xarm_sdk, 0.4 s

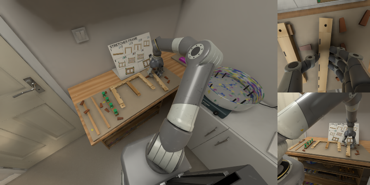R 641 -257 45, 1 -4 -100, 9 -100 4, 28, tips 0 -26 175, 30 25 178, 0 25 178, -30 25 178. Camera 12 130 691, 59 -22 -78, -35 -94 0
arm.set_servo_cartesian([640.6, -257.1, 44.9, 177.7, -0.2, 4.9])
arm.set_gripper_position(157)
arm.move_thumb(0.0, -26.4, 174.9)
arm.move_index(30.3, 25.0, 177.6)
arm.move_middle(0.0, 25.0, 177.8)
arm.move_ring(-30.3, 25.0, 177.6)

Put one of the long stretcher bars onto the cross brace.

arm.set_servo_cartesian([593.4, -217.2, 78.0, 177.4, -0.1, -15.1])
arm.set_gripper_position(73)
arm.move_thumb(0.0, -5.5, 166.9)
arm.move_index(30.3, 12.5, 173.6)
arm.move_middle(0.0, 12.6, 174.4)
arm.move_ring(-30.3, 12.4, 173.8)
